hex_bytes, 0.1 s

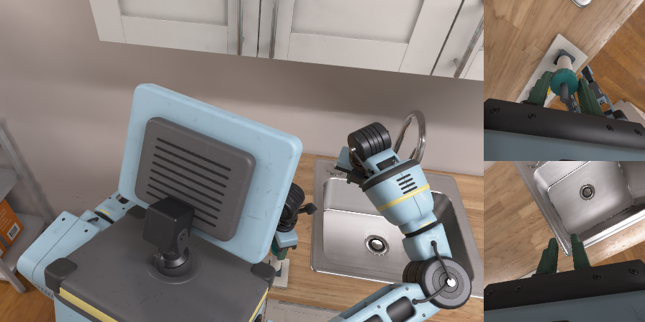R 323 731 669, 16 94 30, 90 -1 -44, 22. L 123 900 565, 0 100 0, 23 0 -97, 43. Base. Camera 1040, 2 70 71, 100 -2 0

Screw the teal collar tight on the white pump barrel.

800800800800800800CD080080080080080080081B800800800
